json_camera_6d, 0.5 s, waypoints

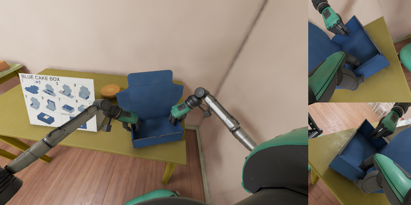R 128 119 647, 0 71 71, -98 13 -13, 4, tips 15 36 123, 23 55 124, 6 56 123, -10 44 56, -22 42 51. L -118 149 606, -4 73 68, -97 13 -20, 4, tips 15 -39 122, 24 -58 125, 7 -59 123, -10 -43 56, -22 -42 51. Base. Head -18 42. Camera 591, 2 -71 -71
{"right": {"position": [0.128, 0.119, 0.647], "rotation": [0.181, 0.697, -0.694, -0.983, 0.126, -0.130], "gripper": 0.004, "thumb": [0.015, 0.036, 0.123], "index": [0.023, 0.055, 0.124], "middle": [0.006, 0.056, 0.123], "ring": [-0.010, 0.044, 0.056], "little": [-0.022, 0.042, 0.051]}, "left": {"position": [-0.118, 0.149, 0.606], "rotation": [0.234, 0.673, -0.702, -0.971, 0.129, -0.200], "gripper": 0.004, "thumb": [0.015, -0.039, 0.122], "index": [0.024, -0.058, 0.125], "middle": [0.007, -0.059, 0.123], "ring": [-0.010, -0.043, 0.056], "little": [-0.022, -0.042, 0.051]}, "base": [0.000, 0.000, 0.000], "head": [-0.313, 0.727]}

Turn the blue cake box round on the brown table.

{"right": {"position": [0.128, 0.120, 0.647], "rotation": [0.185, 0.697, -0.693, -0.983, 0.128, -0.133], "gripper": 0.000, "thumb": [0.018, 0.058, 0.114], "index": [0.021, 0.044, 0.119], "middle": [0.006, 0.048, 0.119], "ring": [-0.010, 0.044, 0.056], "little": [-0.021, 0.042, 0.052]}, "left": {"position": [-0.120, 0.150, 0.606], "rotation": [0.227, 0.676, -0.701, -0.973, 0.128, -0.191], "gripper": 0.001, "thumb": [0.018, -0.057, 0.114], "index": [0.022, -0.047, 0.121], "middle": [0.006, -0.053, 0.120], "ring": [-0.010, -0.043, 0.055], "little": [-0.021, -0.042, 0.051]}, "base": [0.010, 0.067, -0.169], "head": [-0.313, 0.727]}
